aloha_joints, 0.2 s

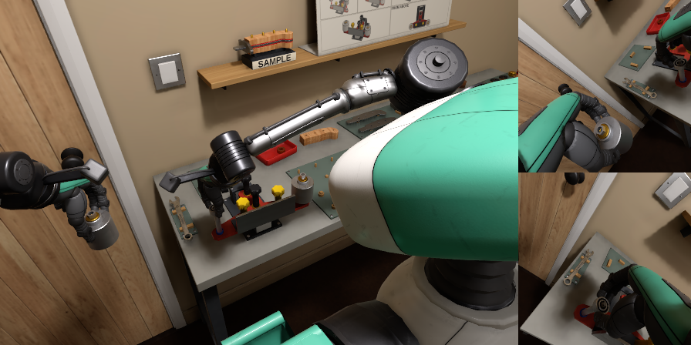R joints 132 0 -108 93 85 -72 95, 477 135 141, 1 1 -100, 100 -1 1, 20, tips 14 30 124, 24 64 125, 6 65 125, -10 43 56, -22 42 51. L joints 138 86 -104 110 99 -75 4, 473 354 219, 1 0 -100, -93 37 -1, 45, tips 15 -15 124, 23 -76 125, 6 -74 125, -10 -43 56, -22 -42 51. Torso joints 221. Base. Camera -24 263 627, 71 -34 -62, -46 -88 -5
[2.401, 1.501, -1.812, 1.914, 1.727, -1.309, 0.067, 0.47, 0.015, -0.015, 0.124, 0.023, -0.076, 0.125, 0.006, -0.074, 0.125, -0.010, -0.043, 0.056, -0.022, -0.042, 0.051, 2.312, 0.005, -1.885, 1.621, 1.483, -1.259, 1.653, 0.20, 0.014, 0.030, 0.124, 0.024, 0.064, 0.125, 0.006, 0.065, 0.125, -0.010, 0.043, 0.056, -0.022, 0.042, 0.051, 0.221, 0.000, 0.000, 0.000]

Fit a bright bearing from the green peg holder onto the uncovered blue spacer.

[2.402, 1.498, -1.811, 1.911, 1.728, -1.310, 0.067, 0.32, 0.019, -0.058, 0.110, 0.021, -0.052, 0.119, 0.005, -0.053, 0.116, -0.010, -0.043, 0.056, -0.022, -0.042, 0.051, 2.268, -0.040, -1.859, 1.568, 1.467, -1.380, 1.773, 0.05, 0.017, 0.049, 0.118, 0.022, 0.054, 0.122, 0.006, 0.055, 0.121, -0.010, 0.043, 0.056, -0.022, 0.042, 0.050, 0.221, 0.000, 0.000, 0.000]
